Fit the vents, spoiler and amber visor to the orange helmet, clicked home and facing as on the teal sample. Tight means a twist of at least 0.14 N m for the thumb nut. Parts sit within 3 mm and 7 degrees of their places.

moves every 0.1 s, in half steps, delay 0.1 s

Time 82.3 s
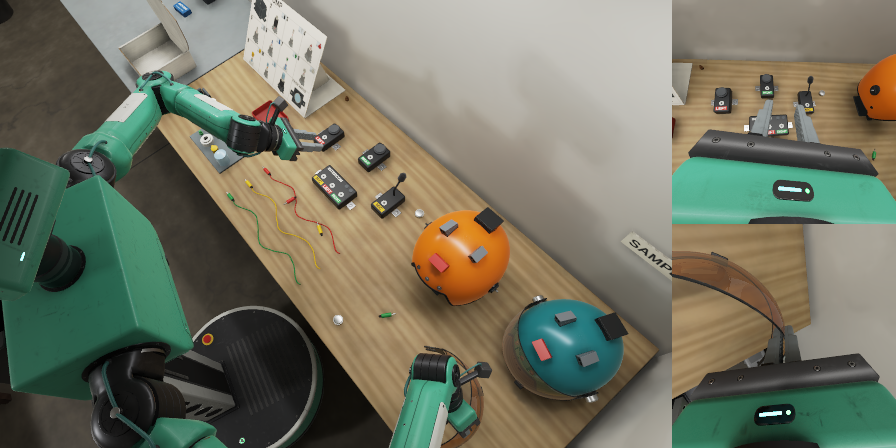C563 R533769254528585456547448429004e480681203 L457732426568565534544500410033e347713464

R464484515500548502500
R461484520500548502500
R460486524500548502500
R460486528502546502500
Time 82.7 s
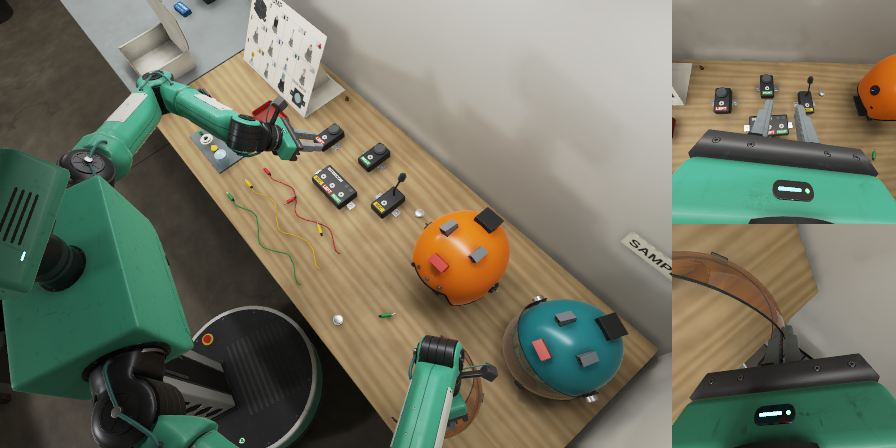C563 R526766257509586449520448417004e483682207 L457732426568565534544500410033e347713464

R459484532502546502500
R458482538502548502500
R457484543502548502500e513502526
R458484547502548502500e513502528
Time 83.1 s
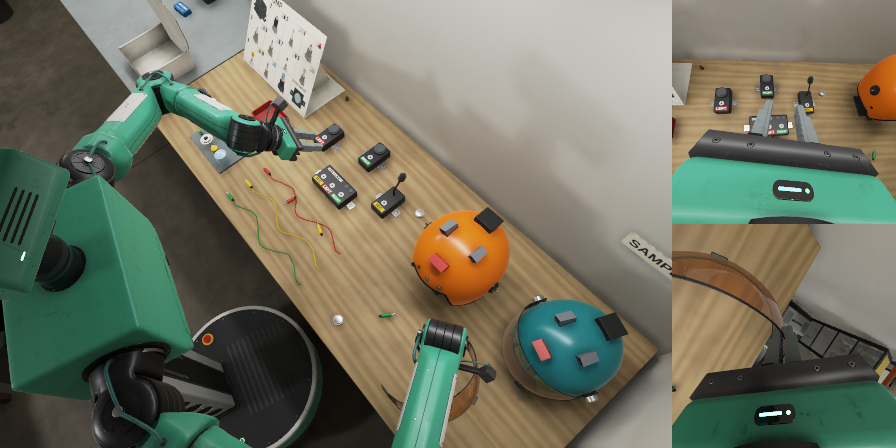C563 R517763265490586451490450414004e486683212 L457732426568565534544500410033e347713464

R459484550504546499500e510504522
R459484554504546499500e510504522
R460484558504548499500
R463484564504548499500
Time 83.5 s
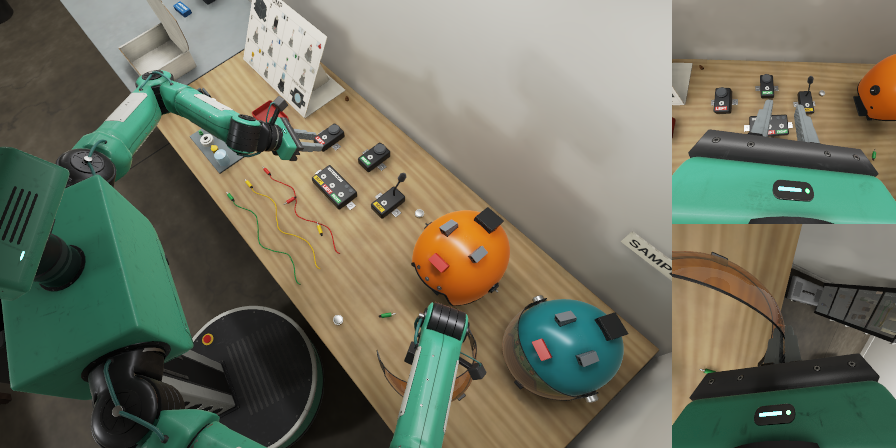C563 R509760276474587459462452421004e488683216 L457732426568565534544500410033e347713464

R464484568504548499500
R465484574506548499500
R468484579506548499500
R471486583506548497500
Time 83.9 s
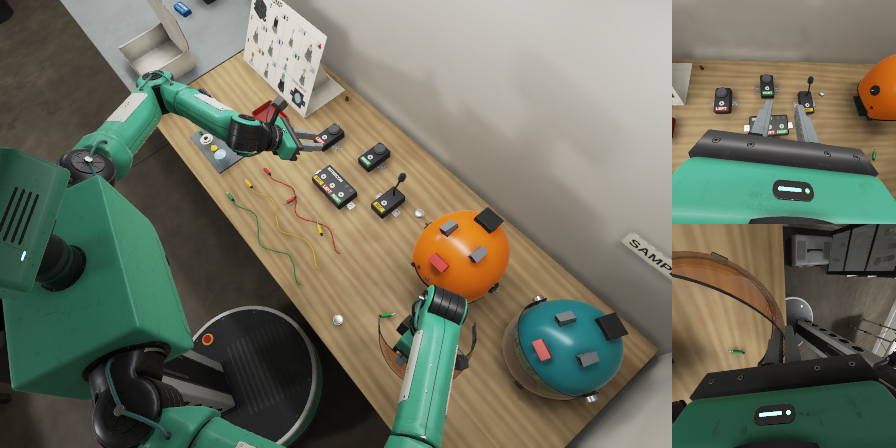C563 R502757291462589474436455438004e490685221 L457732427568565534544500410033e347713464

R476486588506548497500
R481486593506546497500e514498542
R485488596506546497500
R492488601505546495500
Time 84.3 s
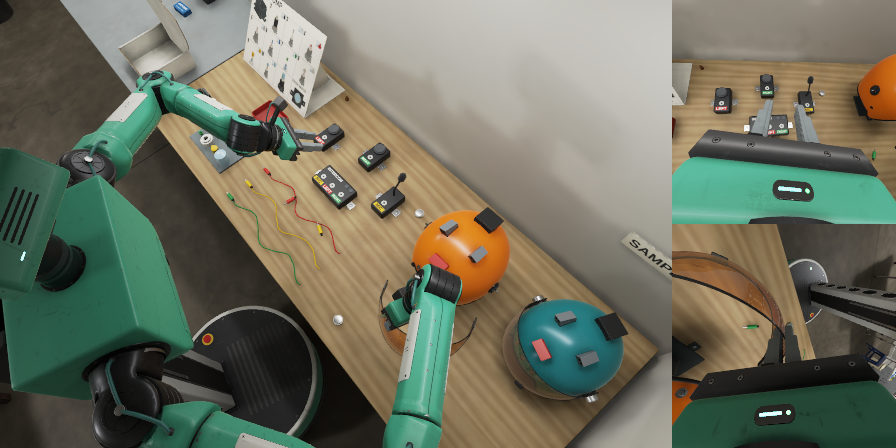C563 R497754311457590491418457462004e492686228 L457732427568565534544500410033e347713464

R498490600505544495500
R503492593507538497500
R506494576506532497500
R506496554504524497500
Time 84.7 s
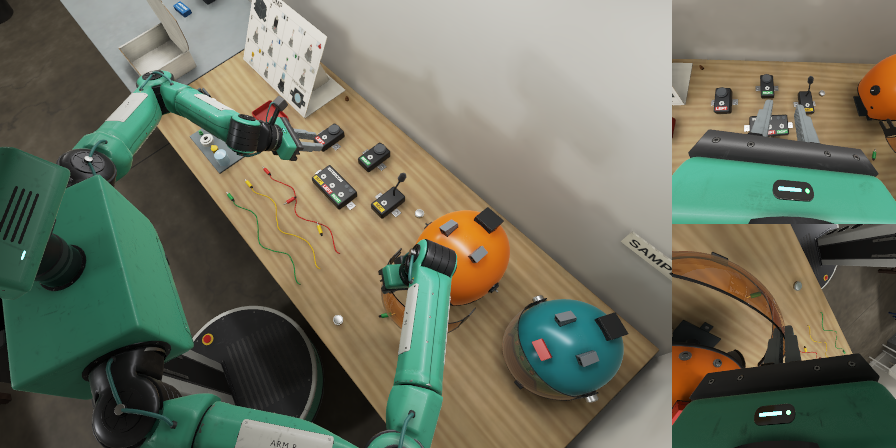C563 R498753331459591507409460487004e495686238 L457732427568565534544500410033e347713464

R505496536504514497500
R503498516502506498500
hold
hold
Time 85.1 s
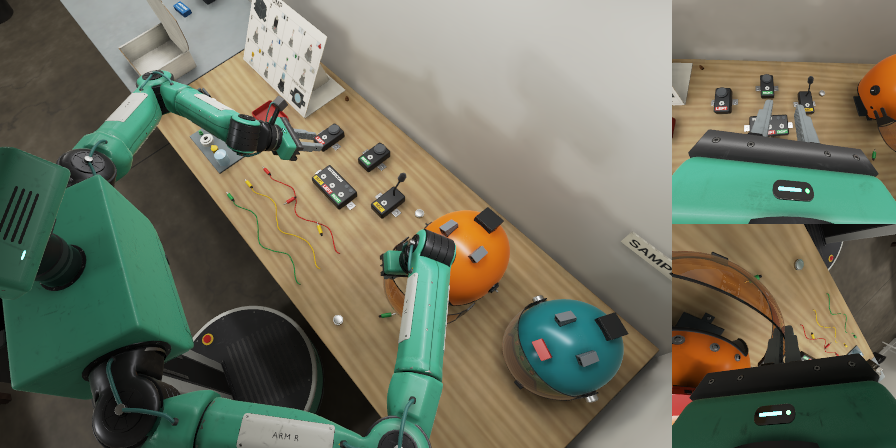C563 R499752338461591512408462495004e495687243 L457732427568565534544500410033e347713464

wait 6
R499498496
hold
hold
hold
R502498502500500498500
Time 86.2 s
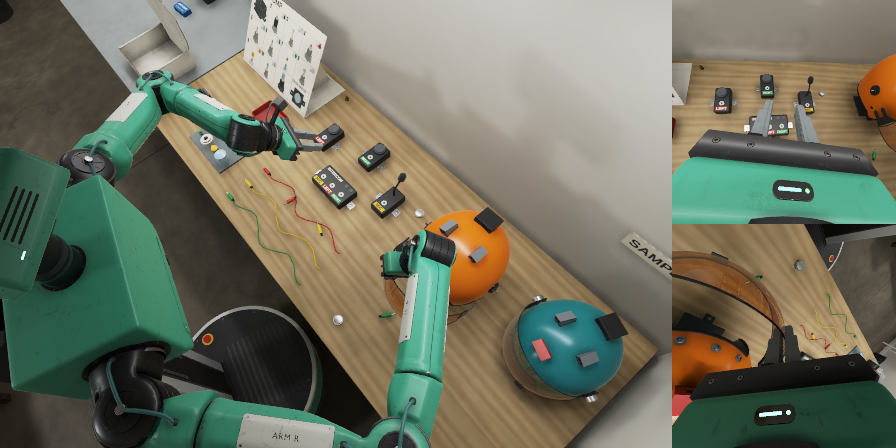C563 R499752338461591512408462495004e495687243 L457732427568565534544500410033e347713464

R507498505499500496500
R514498510501500494500
R519498513501500494500
R523498516501502494500
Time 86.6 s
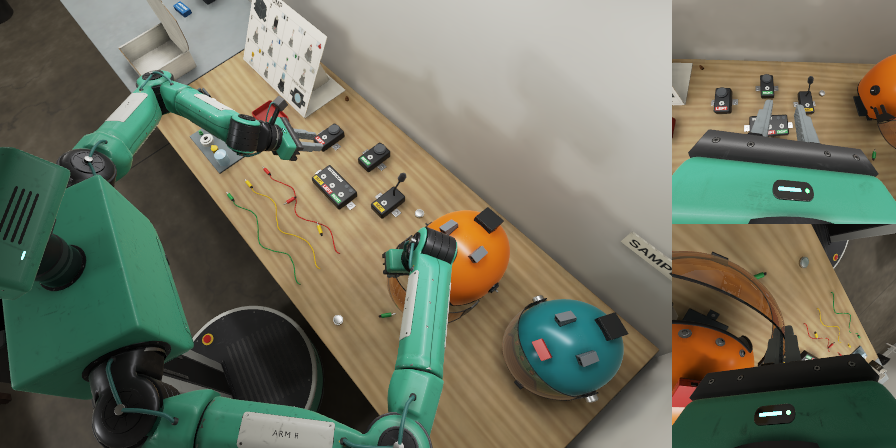C563 R501752340464593512407465495004e496687244 L457732427568565534544500410033e347713464

R526498518501502494500
R524498518
R521498516
R517498515
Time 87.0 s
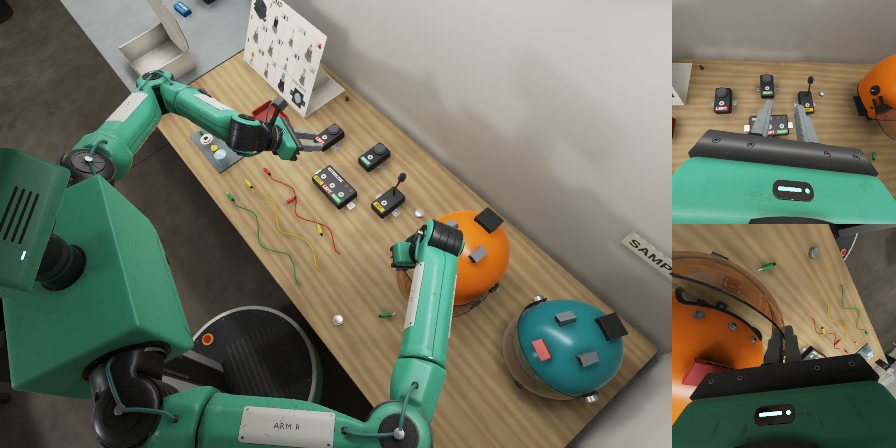C563 R507752343467593513406467496004e496686248 L457732427568565534544500410033e347713464

R514498512
R511498506
R507498503
hold
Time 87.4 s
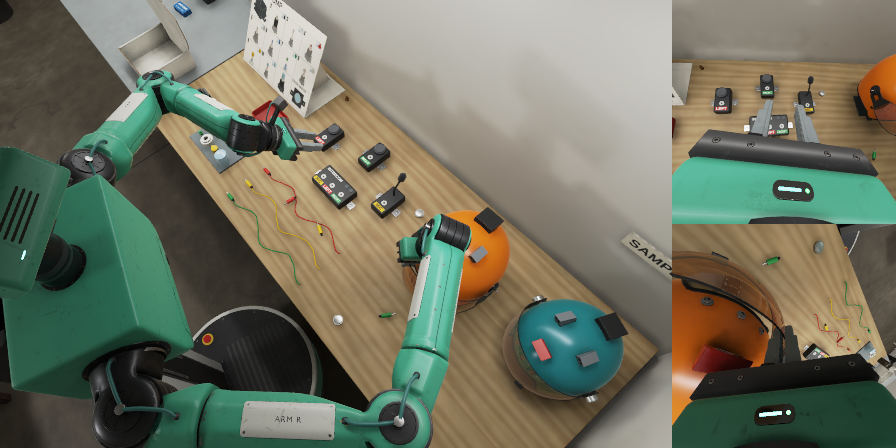C563 R510753346467593513406467496004e496687252 L457732427568565534544500410033e347713464

R500496500
hold
hold
hold
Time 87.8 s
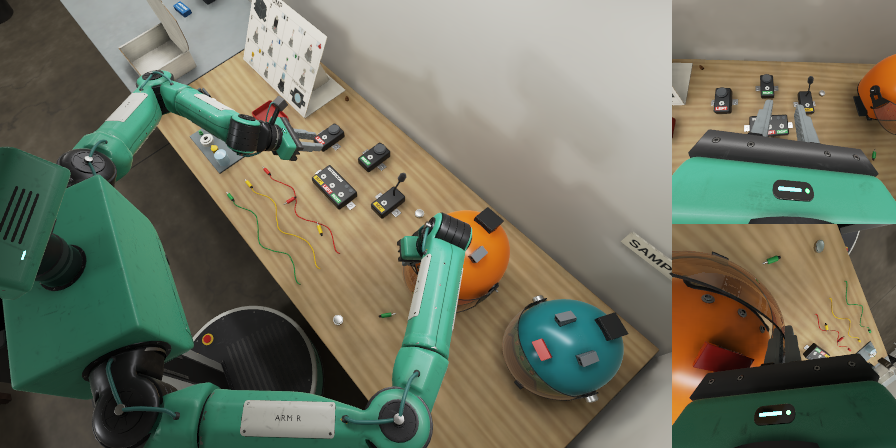C563 R510753346467594513406467496004e496687253 L457732427568565534544500410033e347713464

R502498500
R505498503
R507498507
R510496508
R510496508
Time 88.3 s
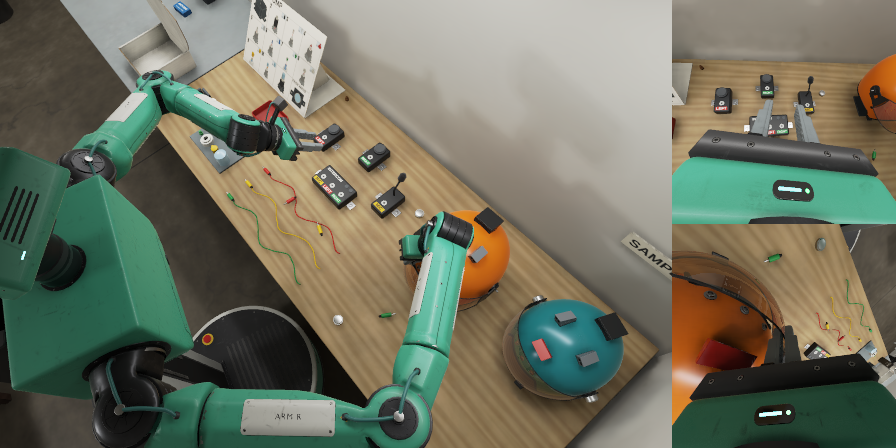C563 R512753347467593513406467496004e496687254 L457732427568565534544500410033e347713464

R507498507
R504498501
hold
hold
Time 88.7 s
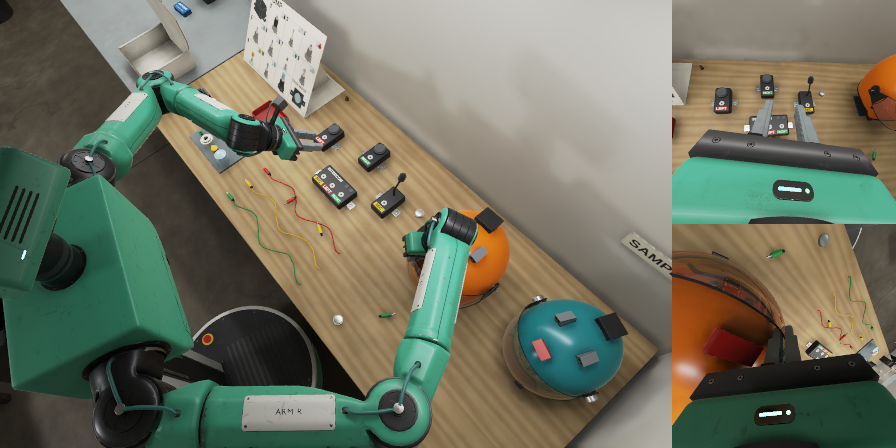C563 R514753349467594513406467496004e496687257 L457732427568565534544500410033e347713464

hold
R498498498500500500510
R498498498500500500509
hold
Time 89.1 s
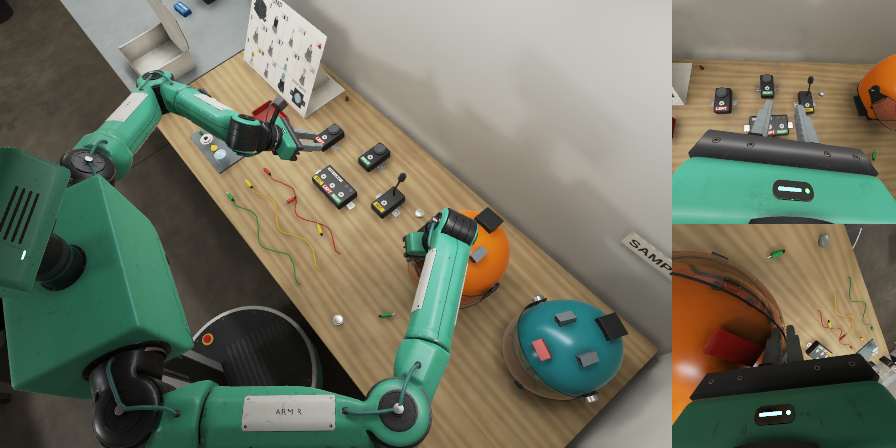C563 R513752349467593513406467496013e496687257 L457732427568565534544500410033e347713464

hold
R502496498
R504488497
R505476495
R505466493
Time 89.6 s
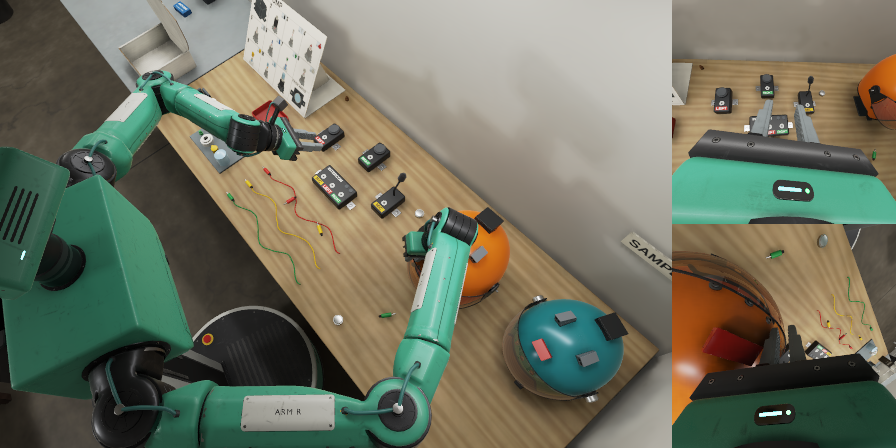C563 R514752349467593513406467496013e496687257 L457732427568565534544500410033e347713464

R500464492
R499464494
R497474496
R497486496
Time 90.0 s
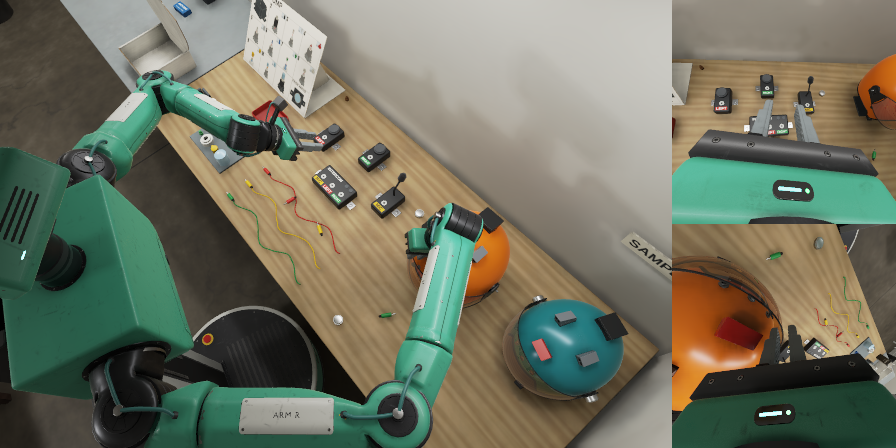C563 R514745348467593513406467496013e497683255 L457732427568565534544500410033e347713464

hold
hold
R498500498
hold
hold
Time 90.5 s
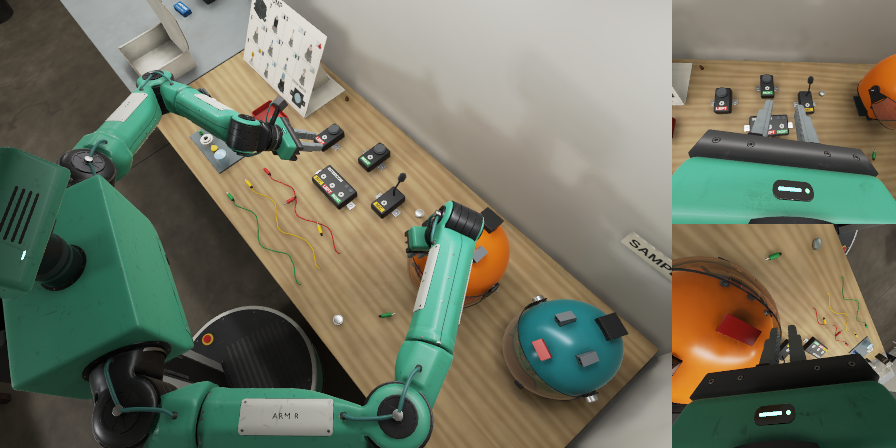C563 R514743347467593513406467496013e497683255 L457732427568565534544500410033e347713464

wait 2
R496492503506500499500
R493484505516500499500
R487478507528502499500
R482476503538506497500
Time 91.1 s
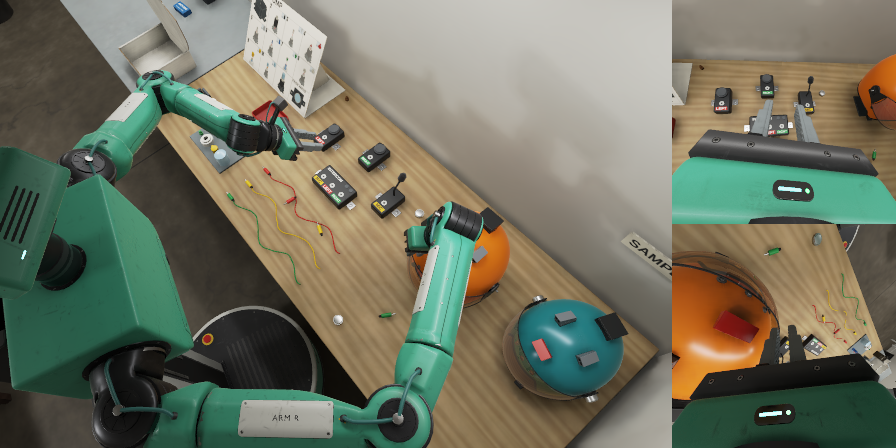C563 R514742349467593518405468494013e496683253 L457732427568565534544500410033e347713464

R475482495546508495500
R468494482552508496496
R463516466552510494500
R461536452548512493500
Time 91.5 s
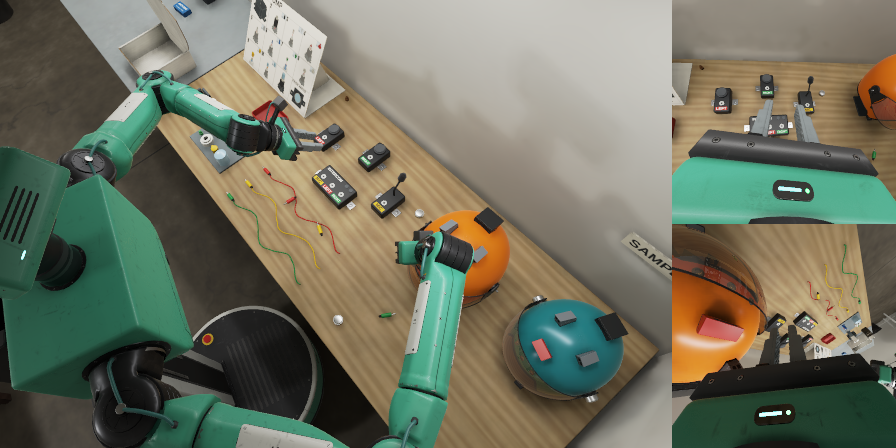C563 R509739348472583547404474489009e493689234 L457732427568565534544500410033e347713464

R463556442539514491500
R470568436533514490491
R486576437524514485500
R504576444515514483500
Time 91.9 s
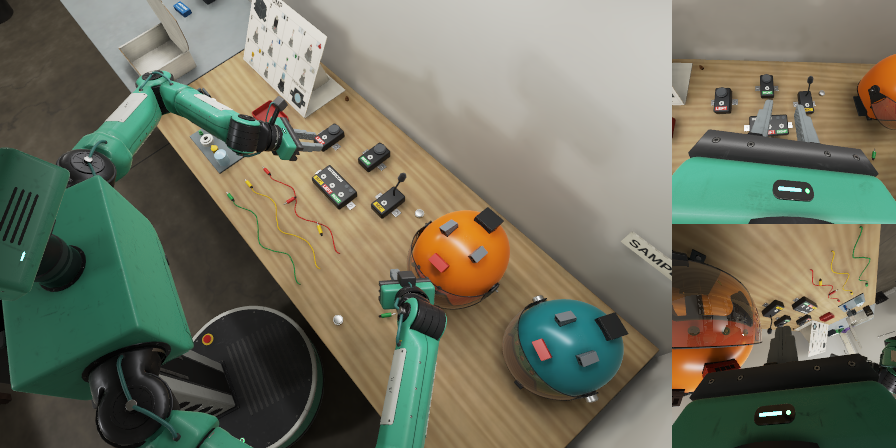C563 R502750336483567572402483492000e482699210 L457732426568565534544500410033e347713464

R521566461507512482500e479512473
R535552479501512484500
R543530500497510486500
R539516511497506493500
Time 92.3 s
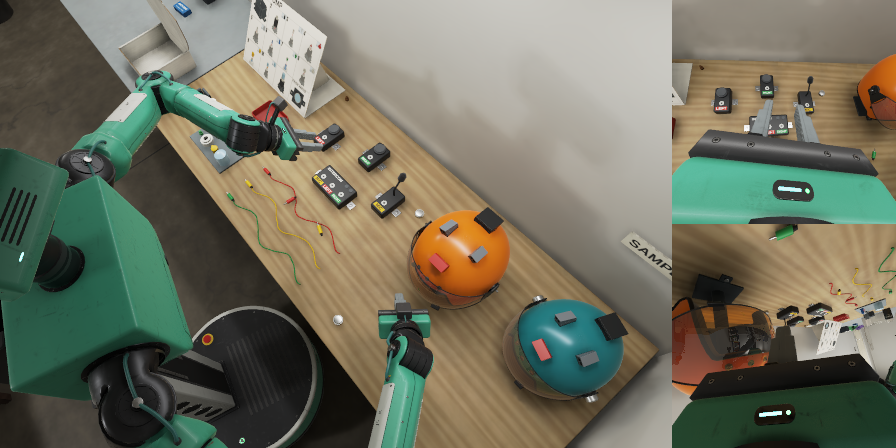C563 R506764328498563578400496501000e476702202 L457732426568565534544500410033e347713464

R529504515497502496500
R521500512
R515496514
R512496512
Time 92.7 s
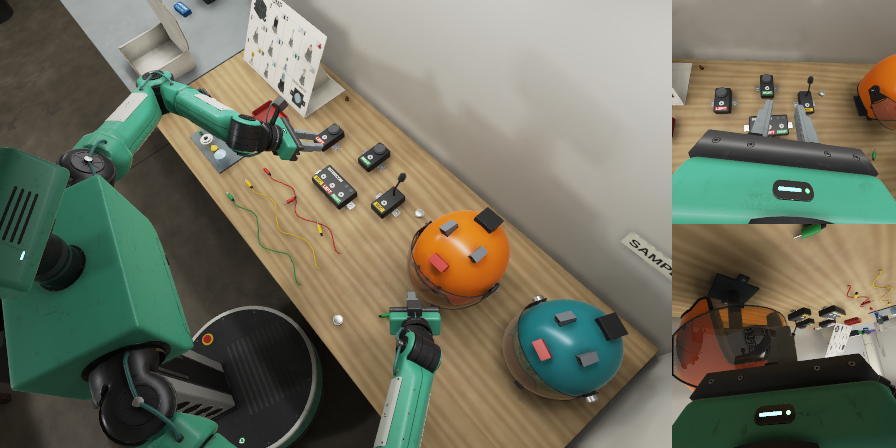C563 R513767330502564577400500503000e479704206 L457732427568565534544500410033e347713464

R510498508
R510498508
R509500506
R509500506
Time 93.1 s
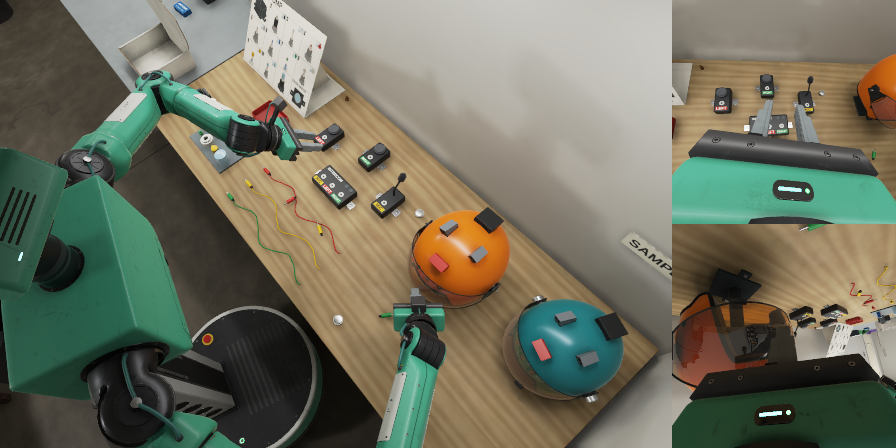C563 R515766332502564576400500503000e480704208 L457732426569565534544500410033e347713464

hold
hold
R500500502
R496500499
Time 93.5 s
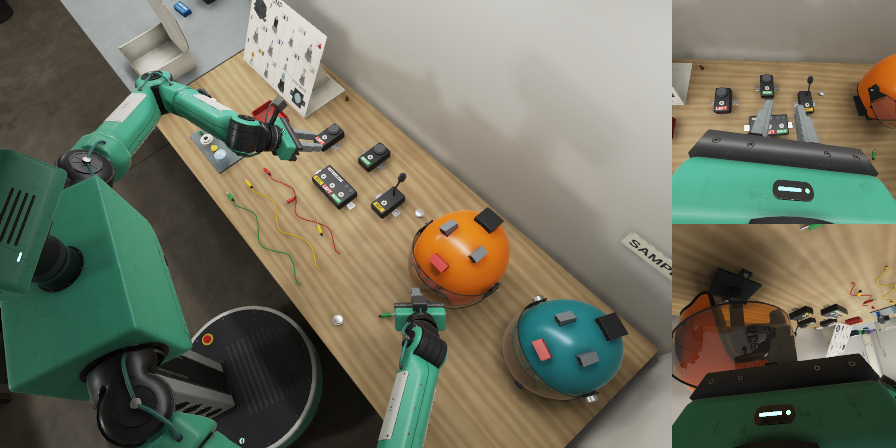C563 R515766332502564576400500503000e480705208 L457732426568565534544500410033e347713464

R488500492
R479498484
R467488476
R462480470
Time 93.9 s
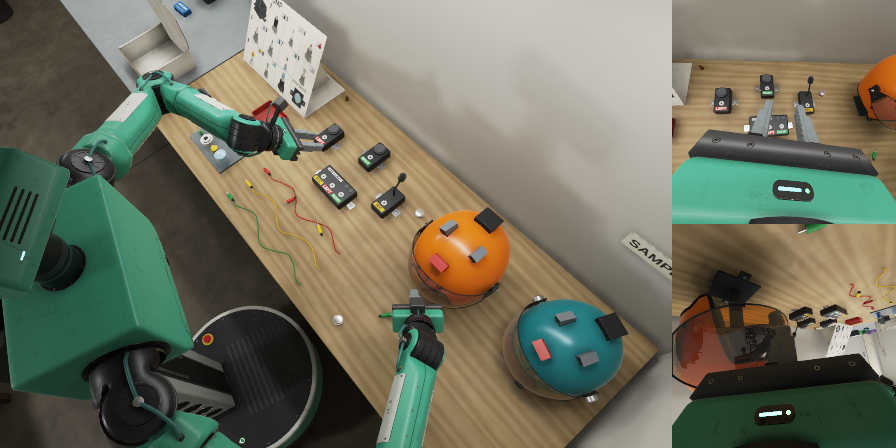C563 R513766331502564576400500503000e479704206 L458732427568565534544500410033e347713464

R465480474
R474486480
R486492490
hold
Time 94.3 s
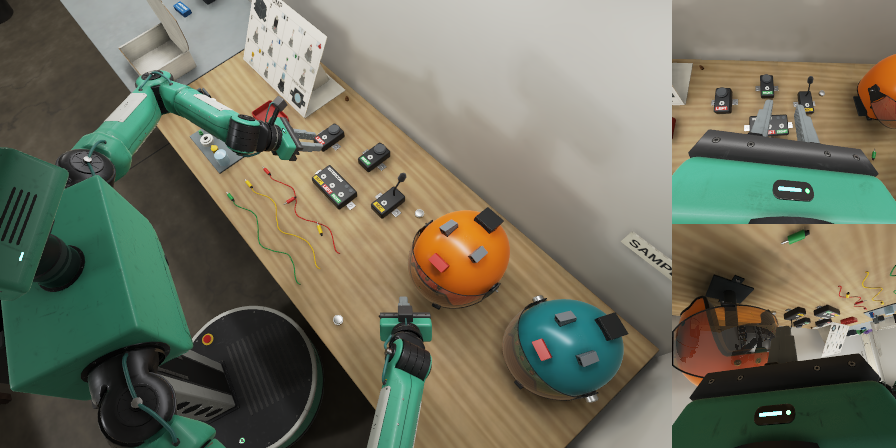C563 R507763325503564577400500503000e475701200 L457732426568565534544500410033e347713464

hold
hold
hold
hold
R494500501502498498500
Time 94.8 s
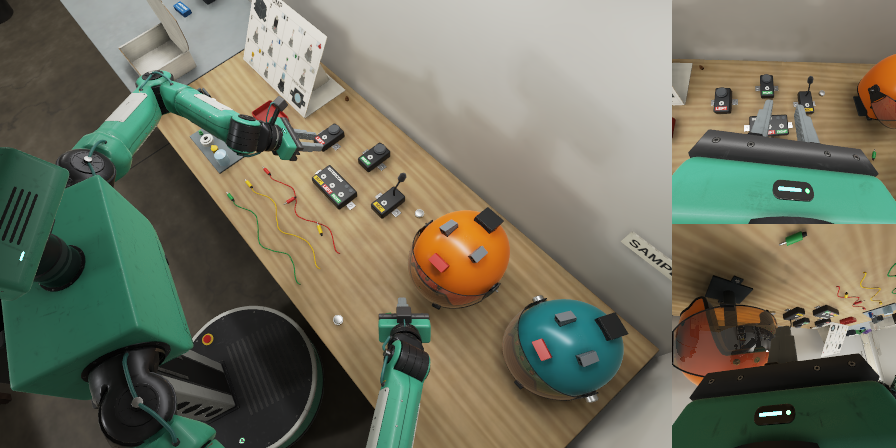C563 R506763325502564577400500503000e475700199 L457732426568565534544500410033e347713464

R491500506503494493500
R487502508504492491500
R486502511506490489500
R482504514508488486500
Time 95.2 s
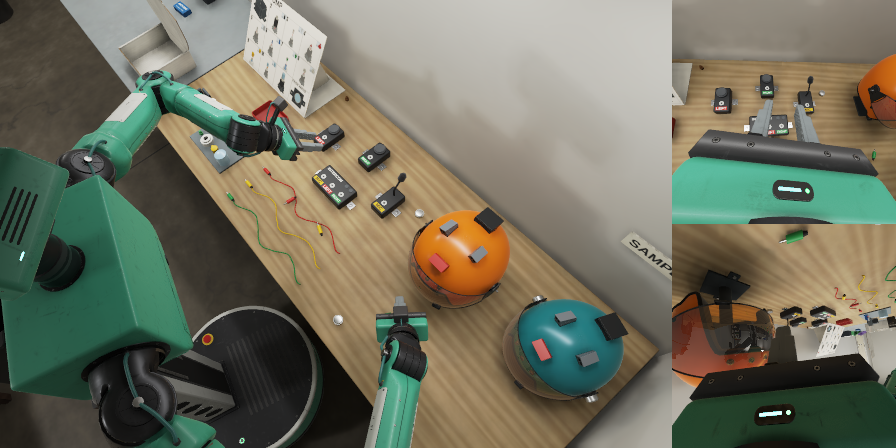C563 R505763326502562578400505499000e475701199 L457732426568565534544500410033e347713464

R479504516507486484500
R477504519509484482500
R473504521512482477500
R471506522514482475500
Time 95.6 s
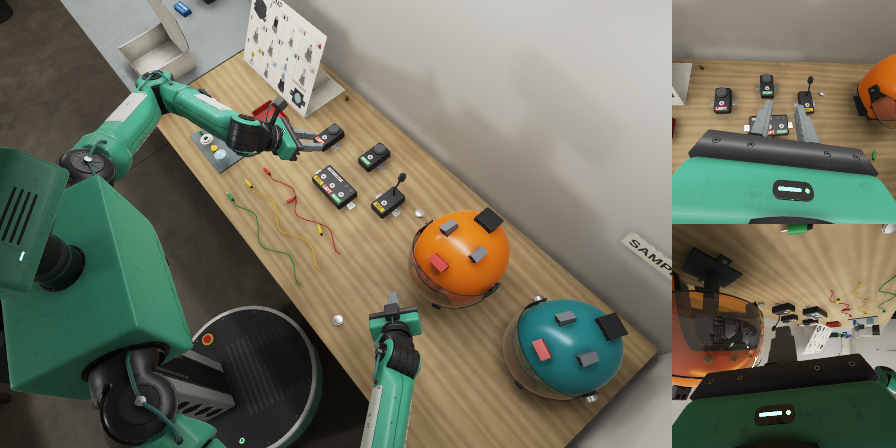C563 R501765330501557582402517489000e475704200 L457732427568565534544500410033e347713464

R470508522513482473500e500520508
R468506522515482469500e498524509
R464506523516482466500e495528507
R464506523518484464500e493530507
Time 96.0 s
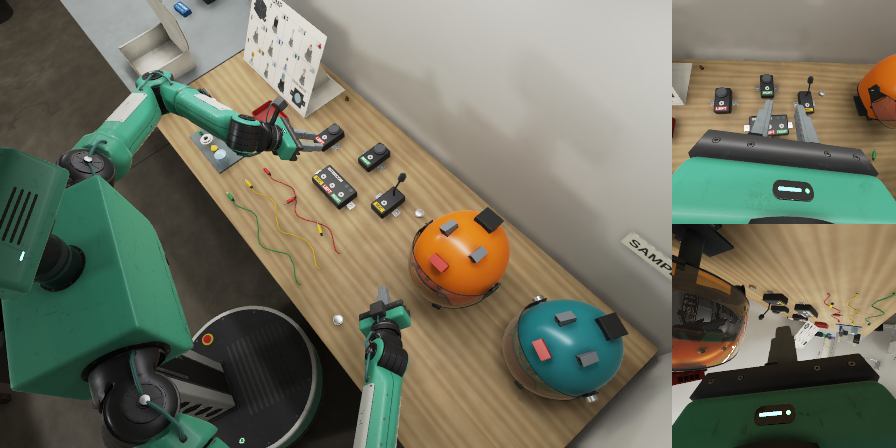C563 R494766335501549587411539479000e474709202 L457732427568565534544500410033e347713464

R466506523517484460500e491534508
R463506521517486458500e489536508
R463506521516488456500
R465504519516490454500
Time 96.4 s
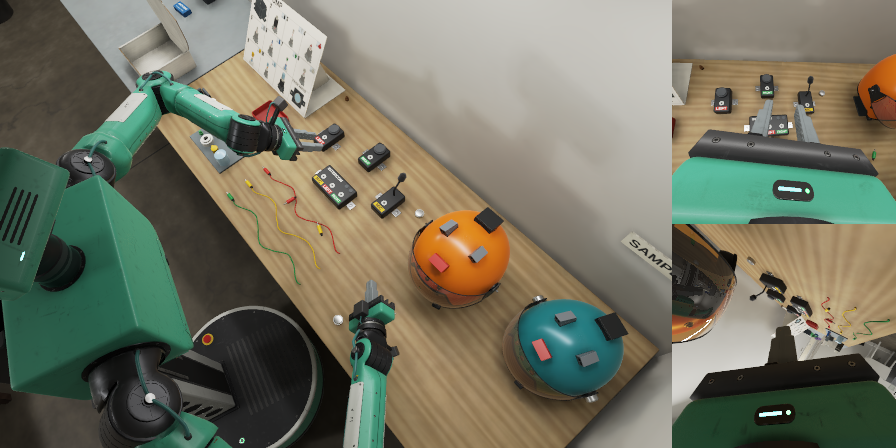C563 R487768340503537593429566476000e472715203 L457732427568565534544500410033e347713464

R466506516513494451500
R466506513513496449500e489528508
R470504512511498449500e478540504
R467510508507502450500e472546501
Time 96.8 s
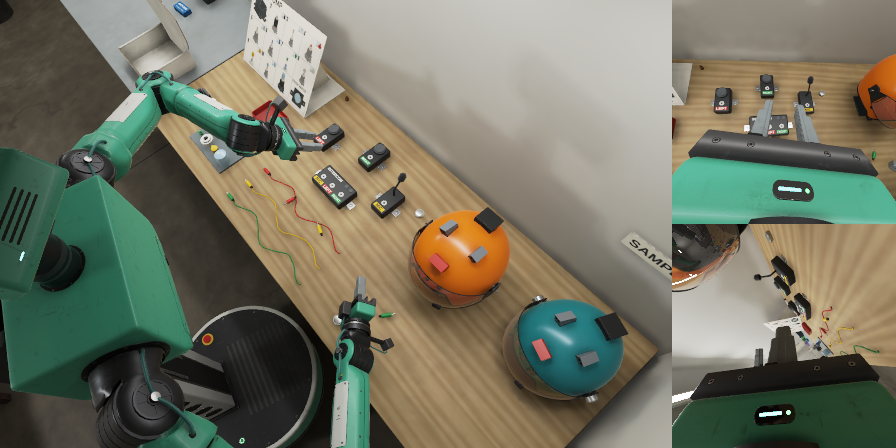C563 R481770343510526596458589481000e469723204 L457732427568565534544500410033e347713464

R471506506504506446500e474542505
R474510501502508447500e472542501
R475510497498508447500e470540502
R477512494494510448500e468538502
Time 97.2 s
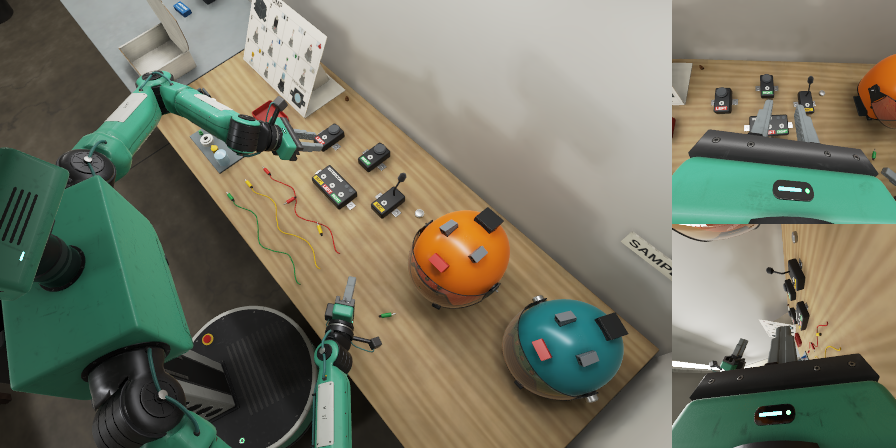C563 R475772344522517596494598484000e463732204 L457732427568565534544500410033e347713464

R478514492490512449500e465538500
R479516488487514450500e465536500
R479518486483514450500e465534500
R480518481481514453500e465532498
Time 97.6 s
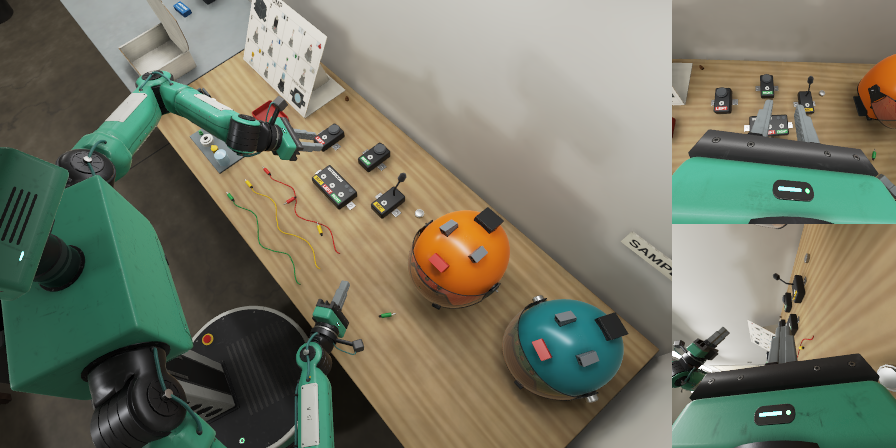C563 R471776342537514592528592474000e456739204 L457732427568565534544500410033e347713464

R482520479478516457500e463532499
R481522477474516460500e463530499
R483522475470514461500e463526497
R481522475469512465500e463524497
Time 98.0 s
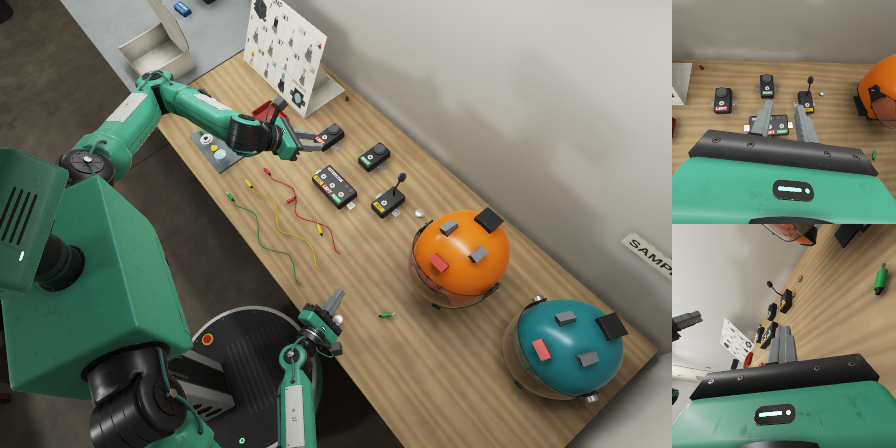C563 R467780338551517584550574455000e448746203 L457732427568565534544500410033e347713464

R481522473469510467500e465522496
R483524473468510469500e467520496
R483524473467510474500e467518498
R481520473467508478500e467516498
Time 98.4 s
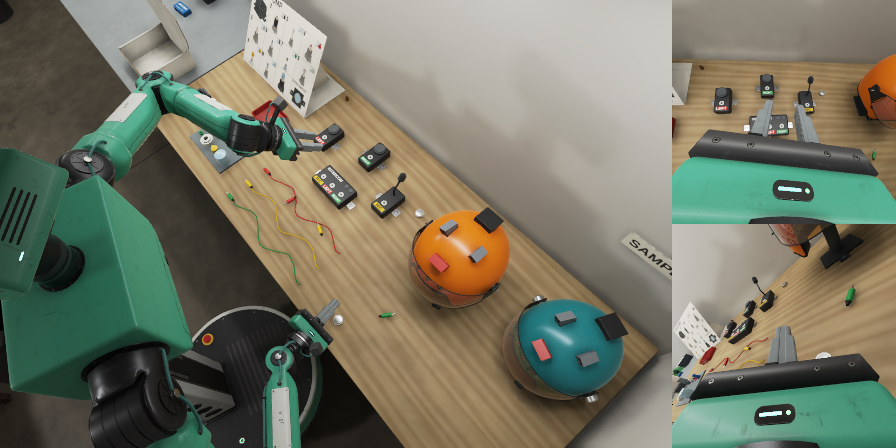C563 R463786332562522575560547436000e441750202 L457732427568565534544500410033e347713464

R481520473470506479500e469514496
R483518475472506481500e473512497
R485516476473504485500e475510497
R484514479473502489500e477510496
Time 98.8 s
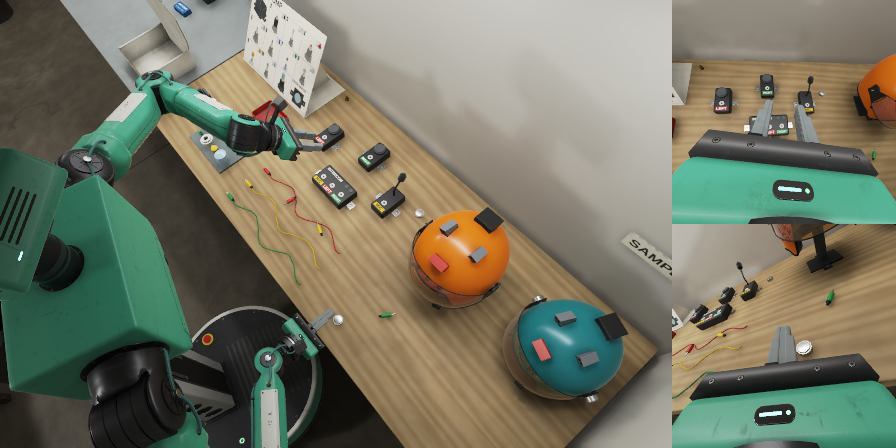C563 R460790327569529566562523425000e434753201 L457732427568565534544500410033e347713464

R486514480478502490500e481508497
R488512482482502491500e484506499
R491508485484502493500e487504498
R492506487487502494500e490504500
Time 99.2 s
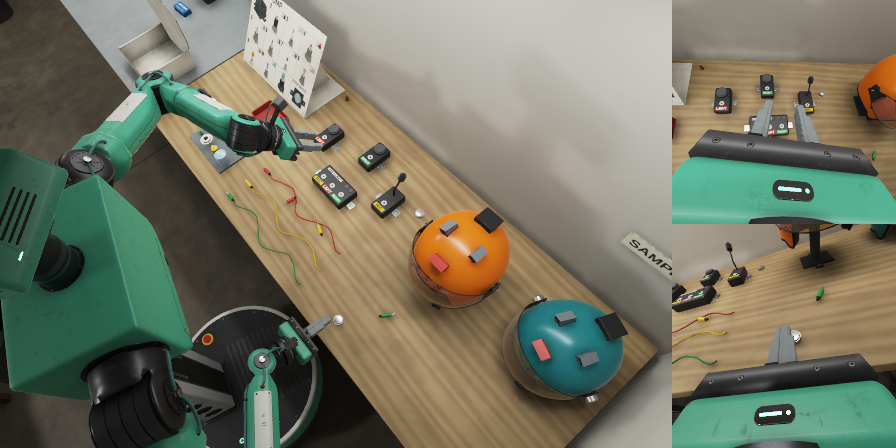C563 R457793323572534560562506422000e429755200 L457732427568565534544500410033e347713464

R492504491491500498500e494502499
R495502495496500499500
hold
hold
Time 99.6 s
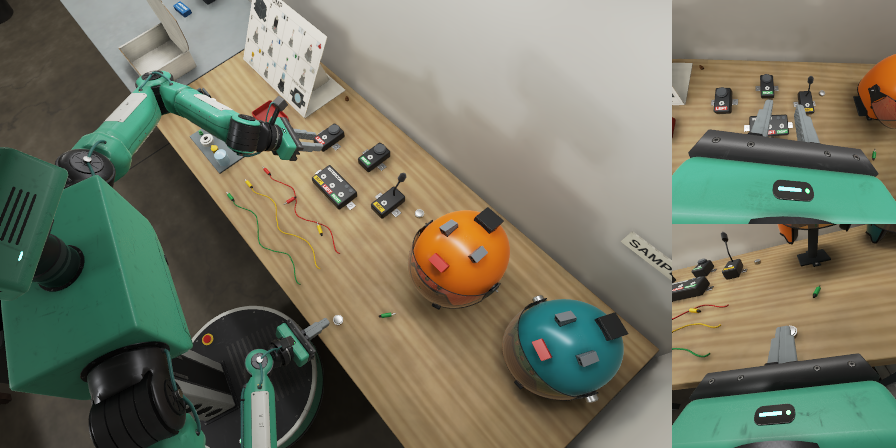C563 R456794322573536558562500422000e428755200 L457732427568565534544500410033e347713464

R498498498500500500540
R498498498500500500540
R500498498500500500540
R500498500500500500540
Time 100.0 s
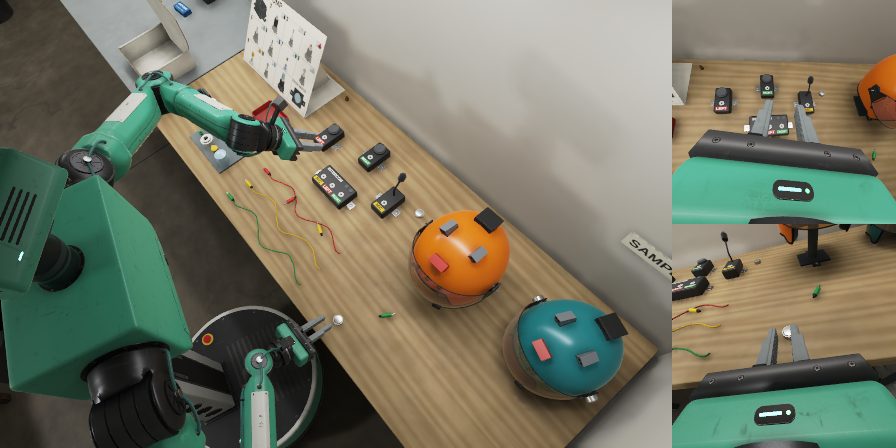C563 R456794322573536558562500422030e428755200 L457732427568565534544500410033e347713464

R500498500500500500528
hold
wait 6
R504504501500500500496
R511510504500500500489
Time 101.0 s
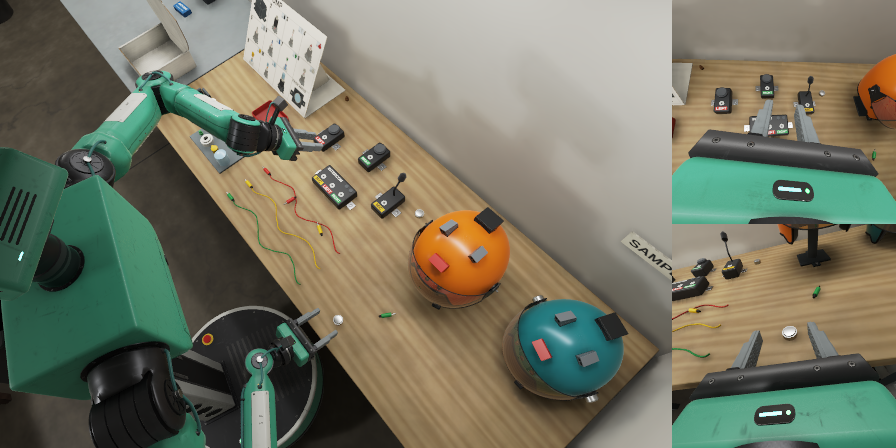C563 R456794322573536558562500422068e428755200 L457732427568565534544500410033e347713464

R518518509
R525524512502500500496
R525526514
R525526512
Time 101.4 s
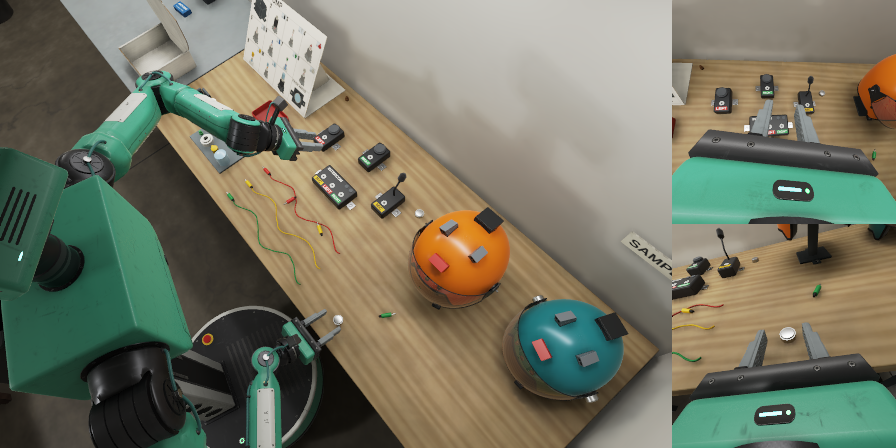C563 R460798324573536558562500422053e429757202 L457732427568565534544500410033e347713464

R518522511
R512518508
R505512503
R502510500
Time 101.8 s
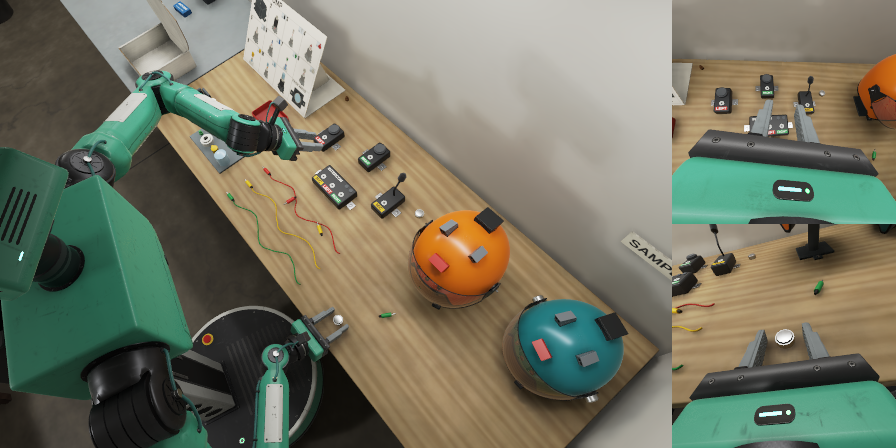C563 R464802326573535558562500421053e430758205 L457732427568565534544500410033e347713464

hold
R502510500
hold
hold
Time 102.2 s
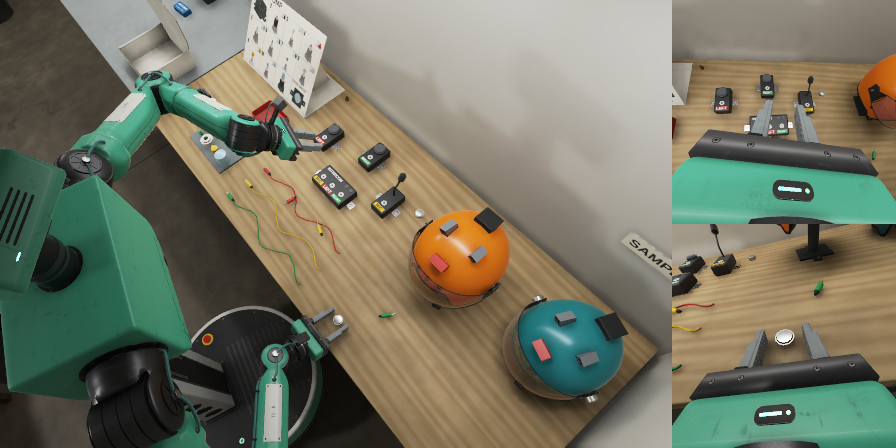C563 R464802326574534558562500421053e429758205 L457732427568565534544500410033e347713464

R500504500
R500498498498500502460
R500496498500500502460
R500496498500500502460
R498496498500500502471
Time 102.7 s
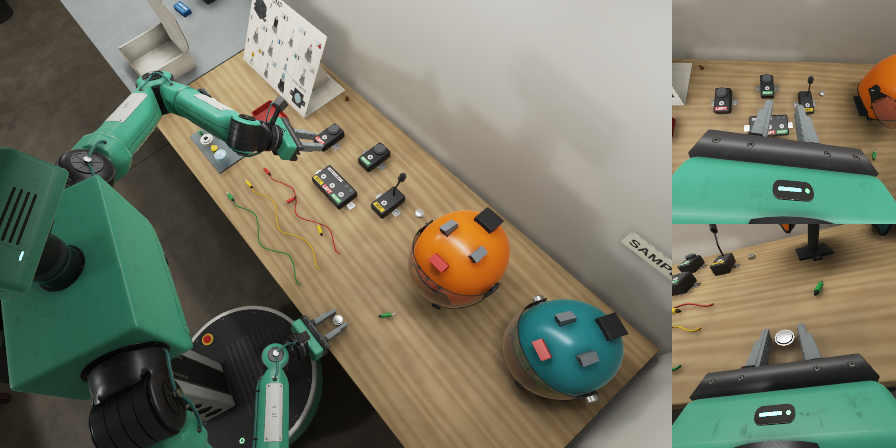C563 R465802326574535558562500421029e430758205 L457732427568565534544500410033e347713464

hold
R498498498
hold
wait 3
R500492498
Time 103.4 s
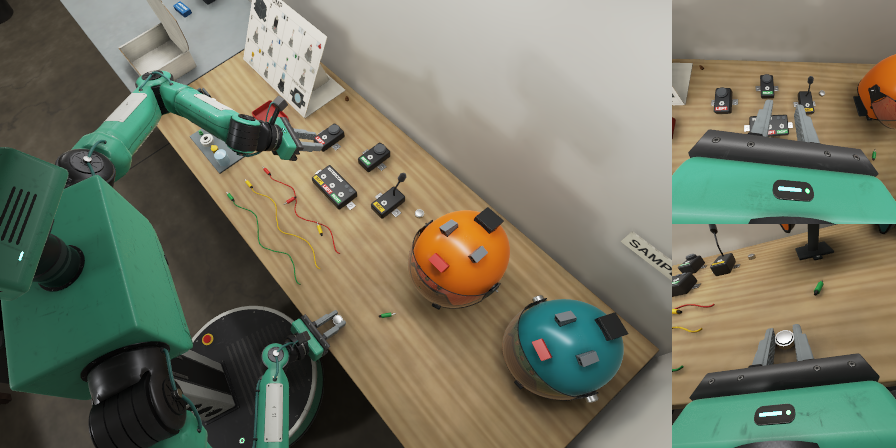C563 R465802326573536558562500421026e430758205 L457732427568565534544500410033e347713464

R500482498
R500464498
R498446498
R498422500
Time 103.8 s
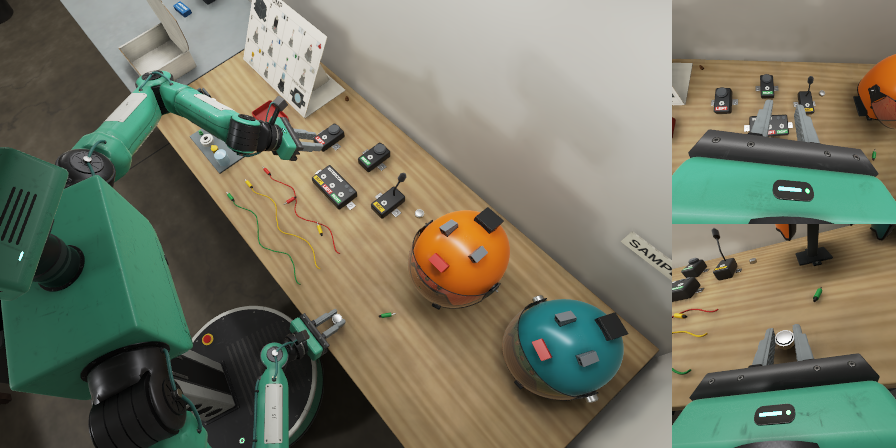C563 R465797326573536558562500421026e430757204 L457732427568565534544500410033e347713464

R500406500
R500392498
R500386498
R500396498e533486504
